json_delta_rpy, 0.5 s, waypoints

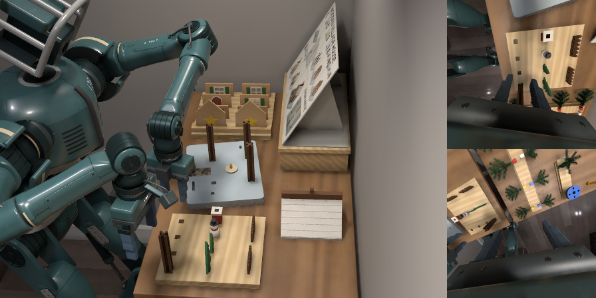R 423 -322 329, 0 0 -100, 0 -100 0, 84. L 363 -36 184, 0 1 -100, 99 -13 0, 36. Base. Camera 902 -1099 1202, -28 75 -60, 95 31 -6

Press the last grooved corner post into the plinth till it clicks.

{"right": {"position": {"x": -0.2, "y": 0.1, "z": -0.2}}, "left": {"position": {"x": 9.6, "y": -105.5, "z": -12.9}, "rotation": {"roll": -0.6, "pitch": -0.3, "yaw": 19.0}}, "base": {"forward": 0.0, "left": 0.1, "turn_left": 0.0}}
